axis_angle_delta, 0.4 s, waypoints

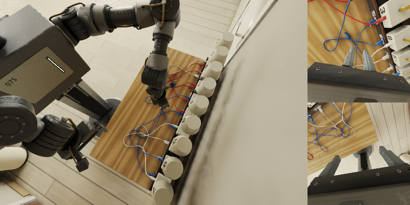R 456 -31 1210, 0 0 -100, 0 -100 0, 110. L 515 310 997, 15 6 -99, 90 -43 11, 24. Camera 668 110 1728, -26 23 -94, 74 67 -4

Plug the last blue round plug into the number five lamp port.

right position: 0.0 0.0 0.0
left position: -2.5 4.4 2.0; rotation: 0.11 0.39 0.91 16.6
